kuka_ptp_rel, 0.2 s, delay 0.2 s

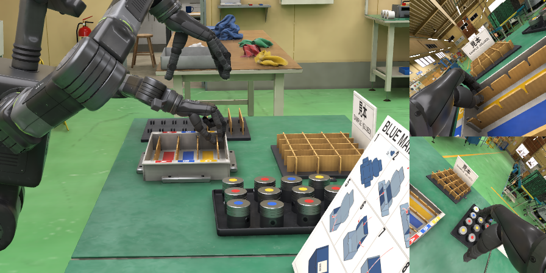R joints 144 55 -84 110 -84 99 -124, 447 -228 274, 0 0 -100, 100 0 0, 96, tips 15 -12 123, 21 106 124, 4 106 125, -13 107 122, -28 104 102. L joints 91 50 -81 127 25 -68 73, 555 113 35, 43 -11 -90, -87 21 -44, 2, tips 14 -38 125, 20 -55 126, 5 -54 124, -10 -40 66, -21 -39 60. Torso joints 149. Base. Camera 233 -1532 486, 17 95 -26, 98 -18 -2

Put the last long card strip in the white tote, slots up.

R: PTP_REL {A1 0.03, A2 0.04, A3 0.02, A4 0.06, A5 0.03, A6 0.02, A7 0.02}
L: PTP_REL {A1 1.65, A2 0.04, A3 1.12, A4 0.17, A5 2.66, A6 -0.85, A7 -1.04}
L: GRIP(11.8)
L: SET_thumb({thumb_x 0.0, thumb_y 3.7, thumb_z -0.5})
L: SET_index({index_x 1.6, index_y -3.5, index_z 0.1})
L: SET_middle({middle_x 1.2, middle_y -4.8, middle_z -0.2})
